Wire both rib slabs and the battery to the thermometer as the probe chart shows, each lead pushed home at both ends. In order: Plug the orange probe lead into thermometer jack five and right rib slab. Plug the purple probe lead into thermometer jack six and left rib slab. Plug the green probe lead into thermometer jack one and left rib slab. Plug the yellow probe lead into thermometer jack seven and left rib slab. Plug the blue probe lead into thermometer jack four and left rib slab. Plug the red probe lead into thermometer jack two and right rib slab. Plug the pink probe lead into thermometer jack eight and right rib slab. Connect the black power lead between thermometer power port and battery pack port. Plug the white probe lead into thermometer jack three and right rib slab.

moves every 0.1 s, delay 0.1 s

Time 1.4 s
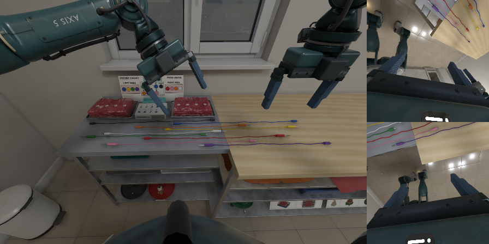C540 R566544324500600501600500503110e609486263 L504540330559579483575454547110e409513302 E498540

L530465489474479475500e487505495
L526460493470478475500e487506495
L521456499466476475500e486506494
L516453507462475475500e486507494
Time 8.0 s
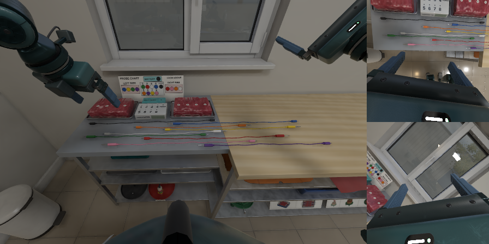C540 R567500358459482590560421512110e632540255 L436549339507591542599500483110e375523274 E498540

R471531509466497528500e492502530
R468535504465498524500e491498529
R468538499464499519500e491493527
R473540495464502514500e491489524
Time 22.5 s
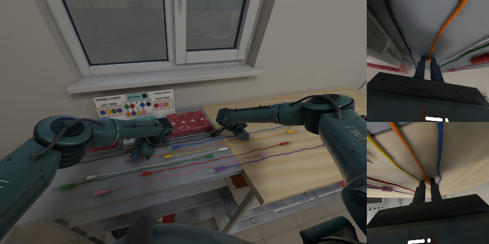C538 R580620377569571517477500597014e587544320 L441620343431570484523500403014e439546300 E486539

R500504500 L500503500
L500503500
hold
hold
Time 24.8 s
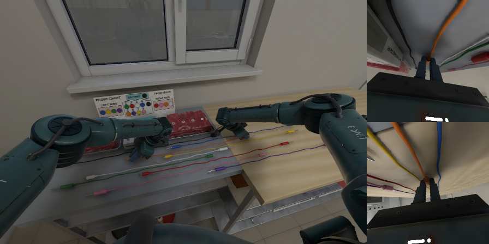C538 R580617377568571517477499597011e588542319 L442618343431571484523500403011e438543300 E486539

R487475499509501503500 L506477502509499501500
R483477499515501506500 L504480502515499502500
R482482499521501509500 L501485502521499502500e486477498
R481487500525502511500e515494491 L498490502526498501500e487477498
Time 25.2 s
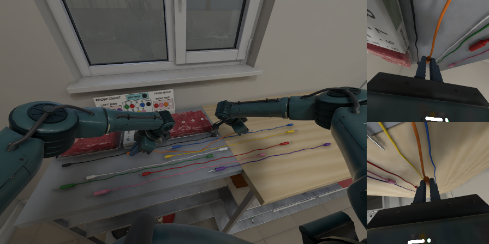C538 R573606376564571529478481596011e593538317 L444608344430571496524518405011e433534300 E486539

R480488500526503513500 L497493502528497500500
R480488500526503514500 L497494502528497498500
R479489499525504516500 L497494501528496496500
R478488499524505518500 L497493500528495494500
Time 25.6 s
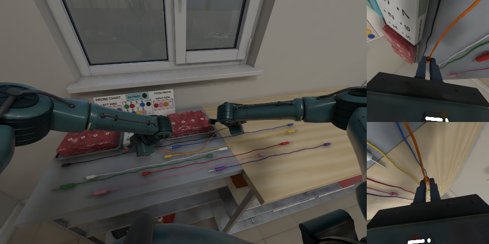C538 R565601376552566554490442581011e599538313 L443605345430568523528555421011e426527298 E486539

R478487498522506520500 L497493500528493492500
R477487497520507521500 L497493500526492490500
R477488497517508522500 L497493500525492488500
R476489496515509523500e499502500 L498493499524491486500e484496494
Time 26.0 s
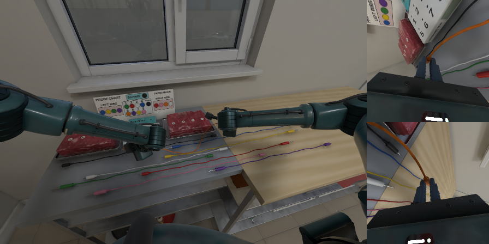C538 R554595375538560570518421558011e601541311 L441602345436563543543577453011e419525296 E486539

R475490495513510525500 L498494498522490484500
R474493494510511526500 L497495497520490482500
R473496494507511527500 L497497496517490479500
R473498494504510528500 L498498496515491477500
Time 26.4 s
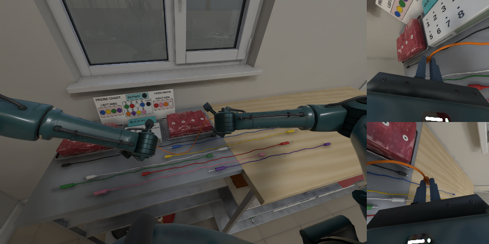C538 R544591373527560576555426538011e600543312 L440599344445563555567572485011e409525292 E486539

R472499493501509529500 L498498496514491475500e470503484
R472499493499508529500 L498498496512492474500
R472499493497507529500 L498498496510493474500
R473500494496506529500e503503497 L499499496509494473500
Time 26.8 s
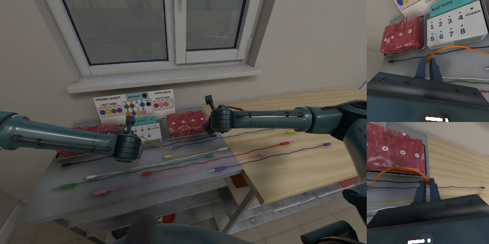C538 R531590370509567574586457528011e599546312 L439598342462569562590543507011e395528284 E486539

R474499500495504526500 L499499501508496474500
R476498508495503522500 L497499509506498478500
R479498523496502516500 L494500523504499484500
R481499537498500510500 L491501535503499489500e496503496
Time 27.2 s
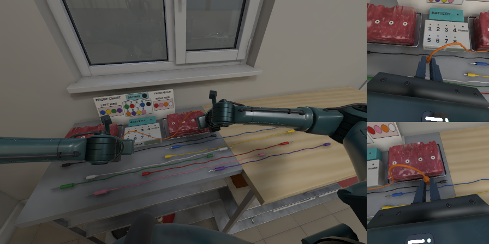C538 R520590372488571569597493524011e598548313 L438597344484572568599508515011e384533274 E486539

R484501546500500505500 L488503543e504501505
R487502549 L488504546e511503512
R490504541 L490506539500500500500e513504513
R493505532e481501510 L493506531e511504511
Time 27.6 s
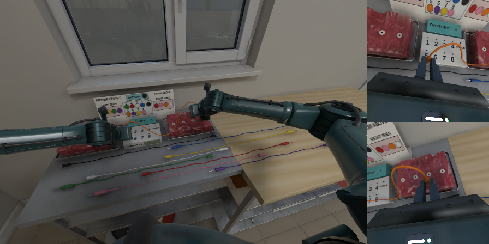C538 R514590391483571568597500524011e588549319 L433599363489572569599500516011e388534278 E486539

R496504521 L495505520e508504508
R498503512 L497504511e505503505
R499504505 L499503504e502503502
hold
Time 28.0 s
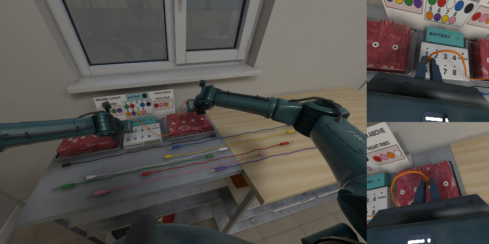C538 R512593399483571568597500524011e584549321 L431602370489572569599500516011e390535281 E486539

hold
hold
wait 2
R500503499 L500504500
R500507497 L501507499
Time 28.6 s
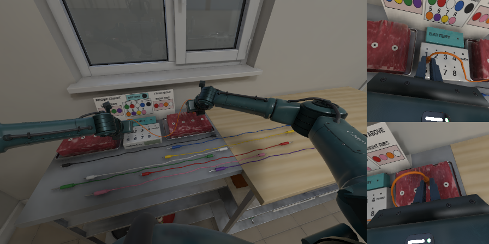C538 R512593399483571569597500524011e584549321 L431602370488572569599501516011e390536281 E486539

R501509497 L501509498
R501508498 L501508498
R500507499 L500508499
R499507500 L500507500
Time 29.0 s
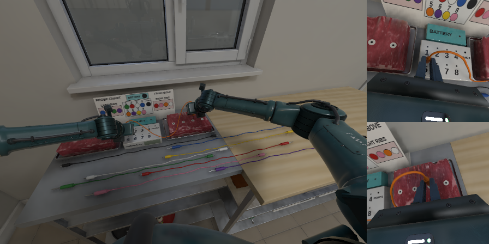C538 R512596398484571569597500524011e584551320 L431605370488572569599501516011e391538281 E486539

hold
L500502500500500499500
hold
hold
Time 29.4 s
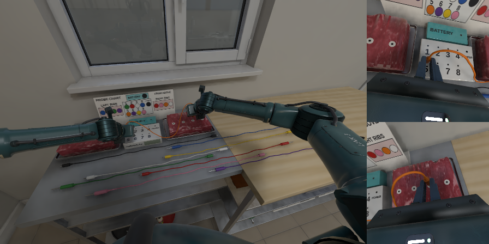C538 R512598398483571569597500524011e584551320 L431606370489571569599500516011e391539281 E486539

R500506500 L500508500
R500513500 L500514500e503505502
R500516499499500500500 L500512500
R501516499 L500509500
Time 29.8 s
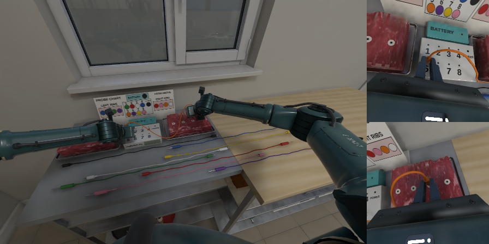C538 R512601399483570569597500524011e583554320 L431610370489571570599500516011e391541282 E486539

R501518499
R500519499
R500516499
hold
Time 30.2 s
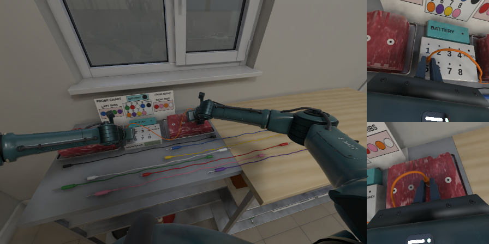C538 R512606399483570569597500524011e583556320 L431610370489571570599500516011e391541282 E486539

hold
hold
R501503499 L500503500
R501500499 L500500500
R500499499 L500499500
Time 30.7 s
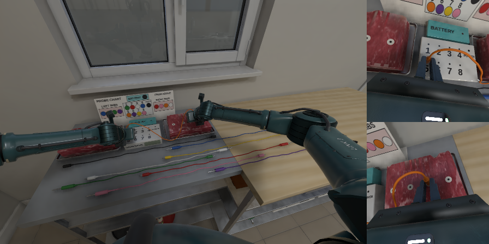C538 R512606399483570569597500524011e583556320 L431610370489571570599500516011e391541281 E486539

hold
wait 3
L500498500
hold
R501499499
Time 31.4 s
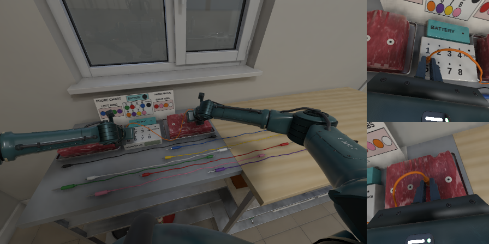C538 R512606398483571569597500524011e583556319 L431610370489572569599500516011e391541281 E486539

hold
hold
R501499499500500500514 L500502500
R501499499500500500508 L500505500
hold
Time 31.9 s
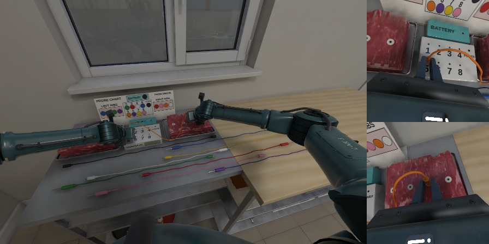C538 R512606398483571569597500524020e583556320 L431610370489571569599500516011e391541282 E486539

hold
L500504500
L500502500499500500514
L500502500499500500508
hold
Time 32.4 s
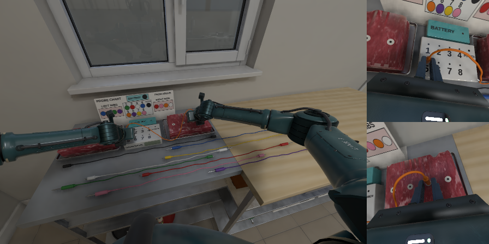C538 R512606398483571568597500524019e583555319 L431610370489572569599500516017e391541281 E486539

hold
L500500499
hold
hold
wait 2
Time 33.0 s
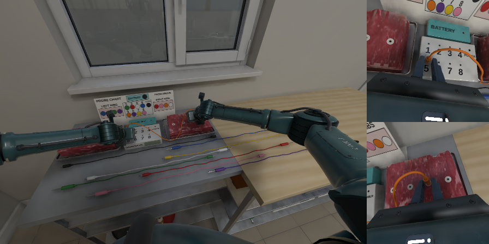C538 R512606398483571568597500524019e583555319 L431611370489572569599500516019e391541281 E486539

hold
L500501500
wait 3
R501495496 L501495496
R502489490 L501489491
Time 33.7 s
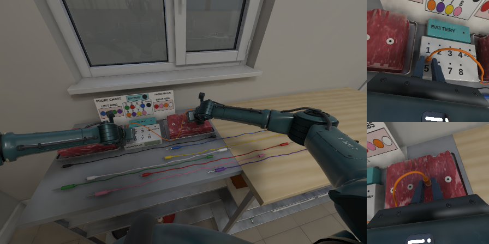C538 R512606398483571568597500524019e584555319 L431611370489572569599500516019e391541281 E486539

R504480483 L502481485
R506473478499499499500e509496497 L504476479500501500500e489483490
R510471476498497497500e518483494 L506472476497503502500
R514475475496494494500 L507474475494505504500
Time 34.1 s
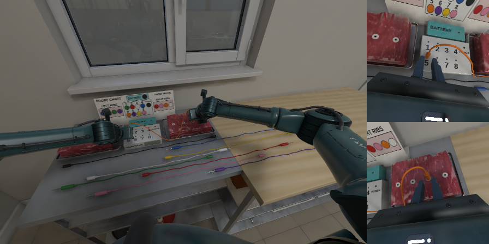C538 R514597390483572568597499525019e591551317 L433602362489572569599500515019e386534277 E486539

R519482478493490489500 L511481477490508507500
R522492482490487484500 L513490481485511510500
R525498486488485481500 L515496485481514512500
R526501487487483479500 L515499487480516513500
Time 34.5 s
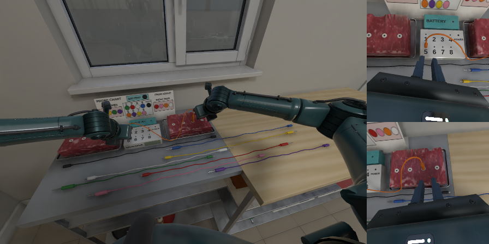C538 R523590381488581557590485541019e596543315 L438595353489581557599513500019e389525278 E486539

R528503487487483479500 L515501488480517513500
R528503488487483480500 L514500488480517513500
R528502488487483479500 L514500488479517514500
R528501488487483479500 L514499489480516514500
